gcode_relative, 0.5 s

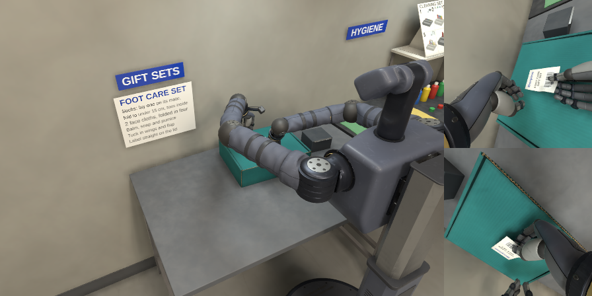R 619 18 944, 91 -9 -40, -40 -5 -92, 0, tips 16 43 124, 21 54 125, 4 53 125, -12 49 122, -28 50 109. L 689 86 982, -6 6 -100, -63 77 9, 6, tips 15 -36 124, 21 -57 125, 4 -57 126, -12 -58 122, -28 -60 109. Base. Camera -423 731 1809, 74 -33 -58, -43 -90 -3

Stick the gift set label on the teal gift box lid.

T1 G91 G1 X-1.9 Y-0.1 Z-5.3 A0.4 B2.9 C-0.1 S0.0
T2 G91 G1 X0.0 Y0.0 Z0.0 A0.0 B0.0 C0.0 S5.8
